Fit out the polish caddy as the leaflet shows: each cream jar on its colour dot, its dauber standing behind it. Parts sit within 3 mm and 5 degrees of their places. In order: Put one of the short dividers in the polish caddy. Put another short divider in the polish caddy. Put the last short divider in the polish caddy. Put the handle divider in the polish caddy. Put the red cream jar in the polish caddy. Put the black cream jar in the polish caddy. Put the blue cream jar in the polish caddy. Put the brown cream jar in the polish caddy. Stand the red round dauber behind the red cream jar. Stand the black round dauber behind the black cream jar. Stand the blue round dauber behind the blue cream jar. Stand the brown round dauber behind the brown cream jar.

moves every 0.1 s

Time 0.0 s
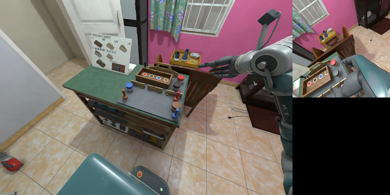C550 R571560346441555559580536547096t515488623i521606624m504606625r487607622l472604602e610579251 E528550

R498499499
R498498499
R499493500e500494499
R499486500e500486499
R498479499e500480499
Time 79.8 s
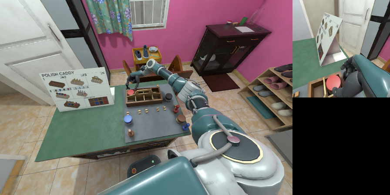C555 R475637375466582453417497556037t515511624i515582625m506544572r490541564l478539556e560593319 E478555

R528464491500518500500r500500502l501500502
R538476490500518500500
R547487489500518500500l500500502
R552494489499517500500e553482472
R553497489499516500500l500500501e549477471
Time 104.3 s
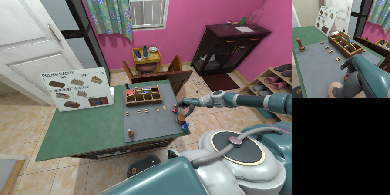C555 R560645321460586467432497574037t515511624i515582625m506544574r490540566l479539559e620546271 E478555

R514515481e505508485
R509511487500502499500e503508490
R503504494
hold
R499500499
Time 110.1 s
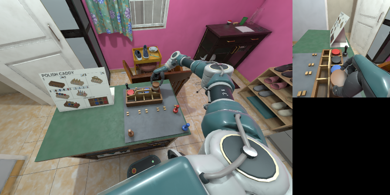C555 R521636378483586451404497527031t515515624i515578625m506545563r490543556l478542551e574570322 E478555

R500509498
hold
hold
hold
R499499499
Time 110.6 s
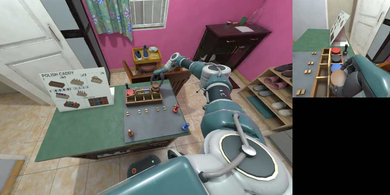C555 R520638378483586452404497527031t515515624i515578625m506545563r490543556l478542551e572571323 E478555

hold
hold
hold
hold
hold
R500498497
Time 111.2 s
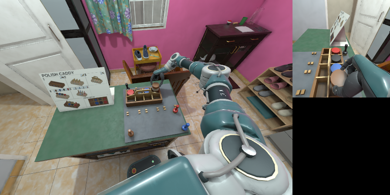C555 R520638378483586452404497528031t515515624i515578625m506545563r490543556l478542551e572571323 E478555

hold
hold
hold
R499501497500499499500
R498504496500498499500
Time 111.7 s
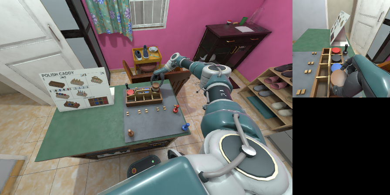C555 R521638377484586451404497527031t515515624i515578625m506545563r490543556l478542551e572571323 E478555

R498507496
R499508497
R500511497
R499514498500501500500
R499517498500504500500
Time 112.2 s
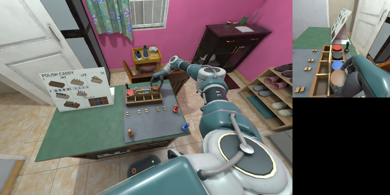C555 R520644377485586451404498526031t515515624i515578625m506545563r490543556l478542551e569575323 E478555

R500517498500508500500
R502513497500513500500
R502509497501516500500
R502506497501515500500
R500503498500511500500
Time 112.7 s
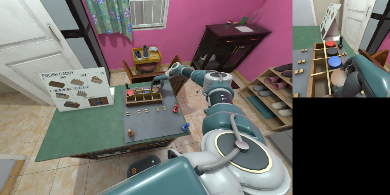C555 R521652377474586456412498547031t515515624i515578625m506545563r490543556l478542551e578577318 E478555

R499501498500506500500
hold
hold
R499500498500499500500t500510499i501490499
R499500498500498500500t500503500i500497500
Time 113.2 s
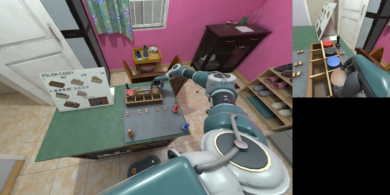C555 R521652377472586457414498552031t515515624i515578625m506545563r490543556l478542551e580577317 E478555

Rt500499500i500501500
R499499499t500499500i500501500
Rt500498500i500502500
Rt500498500i500502500
R500498498t500498500i500502500
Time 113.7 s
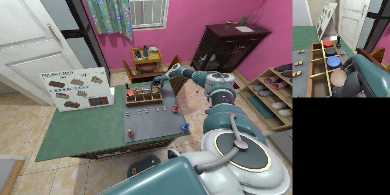C555 R520652377472586456414498550036t515512624i515581625m506545563r490543556l478542551e579578318 E478555

R500497499m500500501
R501495501i500501500m500499505r500499502l500499501
R502493502m500500506r500498506l501498505
R502491503m500500506r500498504l500498504
R503490505m500500506r500498506l501499506
